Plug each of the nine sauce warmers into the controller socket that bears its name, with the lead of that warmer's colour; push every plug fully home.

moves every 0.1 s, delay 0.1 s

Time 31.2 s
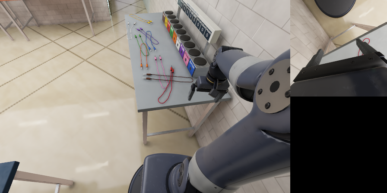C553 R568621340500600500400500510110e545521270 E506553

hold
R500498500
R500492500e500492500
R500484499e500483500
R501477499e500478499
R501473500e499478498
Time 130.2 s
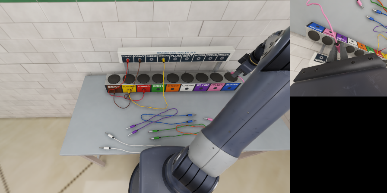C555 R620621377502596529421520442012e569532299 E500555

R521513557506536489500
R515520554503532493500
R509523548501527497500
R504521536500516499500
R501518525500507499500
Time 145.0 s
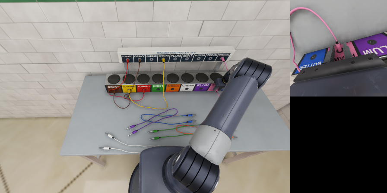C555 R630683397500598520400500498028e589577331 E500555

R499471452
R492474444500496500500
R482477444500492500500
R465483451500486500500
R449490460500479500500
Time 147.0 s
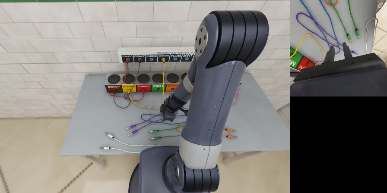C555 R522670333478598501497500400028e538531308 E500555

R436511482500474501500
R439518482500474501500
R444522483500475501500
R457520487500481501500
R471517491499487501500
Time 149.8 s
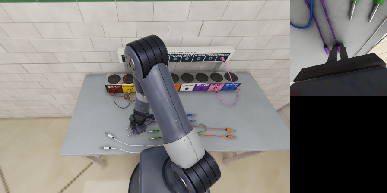C555 R486694322482598488553499415012e501552322 E500555

R500454499
R501442499
R503436499500501500500
R505437501500503500500
R509437505500507500500
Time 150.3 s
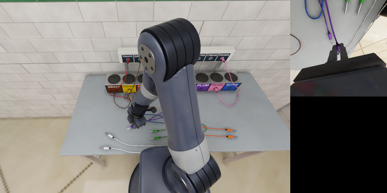C555 R485669323481598489553501415012e513533303 E500555

R513437510499511500500
R518440514499517500500
R523443519500522500500
R530448524500526500500
R535456529499530500500
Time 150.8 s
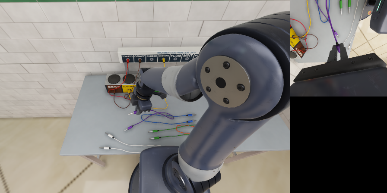C555 R495633331478598496525501403012e535520273 E500555

R541467535499533500500
R546478539500535500500
R549489542500537500500
R551498543500537500500
R551504545501537500500
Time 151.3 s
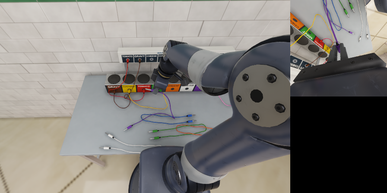C555 R515620348478597507468500405012e538520272 E500555

R550507546501537500500
R547510549500537500500
R541512551500537500500
R535514555500538499500
R529516557501536499500
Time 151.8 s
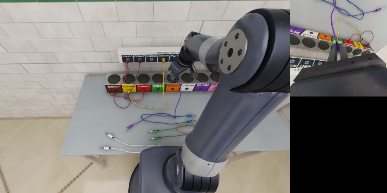C555 R540624373488597519415499447012e541523289 E500555

R522519556501531500500
R516520551501526500500
R510519540501516500500
R503517528501507500500
R500510514
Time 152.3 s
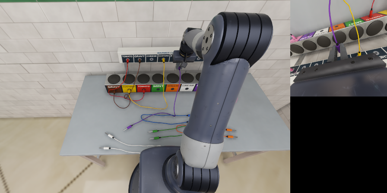C555 R551633400499597523400500496012e544534313 E500555

hold
R500500499
hold
hold
hold
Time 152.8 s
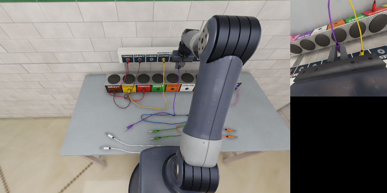C555 R551636404500597523400500498012e544537317 E500555

R500503507499500501500
R500506514
R500507516
R499505515
R500503513
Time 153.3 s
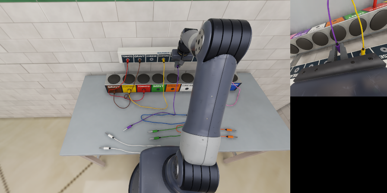C555 R551639410499597522400499498012e544541321 E500555

R500500511
R500499511
R500499511
R500500511
R500499512502500500500
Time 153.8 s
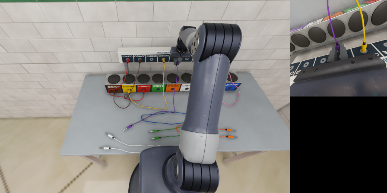C555 R551639417499597522400500498012e544545327 E500555

R500499513
R500499515502500500500
R500499516503500500500
R500499519504500500500
R500499516505500500500
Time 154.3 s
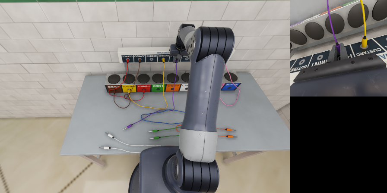C555 R551639423499597523400500498012e544550331 E500555

hold
hold
R500499507
R500499503505500500516
R500499502
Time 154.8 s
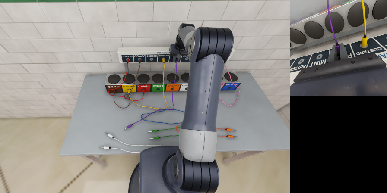C555 R551639423499597523400500498012e544550332 E500555

hold
hold
R501496498
R501486493
R501476484
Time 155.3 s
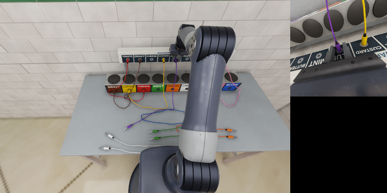C555 R551639423499596527400500498028e544549330 E500555

R502478466500501500500
R503487449499503500500
R508501439499511500500
R514515438499520500500
R520528441498530501500
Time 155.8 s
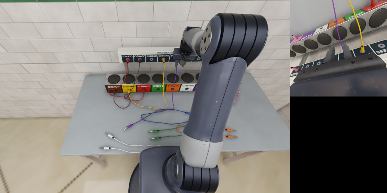C555 R553633400502596526400500510028e544535314 E500555

R524536446498537501500
R525540448498540501500
R524542449498540501500
R523545451498540501500
R521548455498540500500
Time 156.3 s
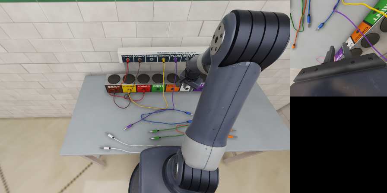C555 R566654371516597517430499571028e546531307 E500555

R519550460499540500500
R516552464500539500500
R512541473500530500500
R508530481500521500500
R504515490500512500500
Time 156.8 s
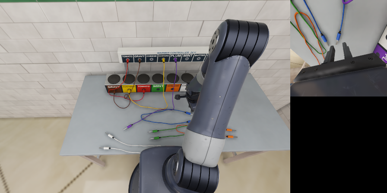C555 R574679352522598503487500599028e553541320 E500555

hold
hold
hold
R500500500
R499503501500505500500
R498508504500515500500
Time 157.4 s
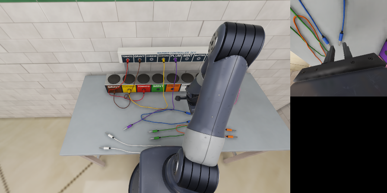C555 R575681351522598501495500600028e554544323 E500555

R496513507500524499500
R495515507500529499500
R496518506500524500500
R498520503500513500500
R499518501501506500500
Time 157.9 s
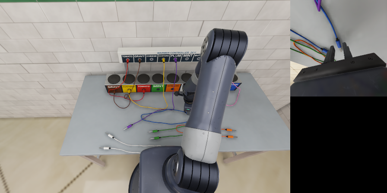C555 R573691354521597491536501593028e554553333 E500555

R500511500501502500500
R500505499500500500472
R500502499
hold
hold
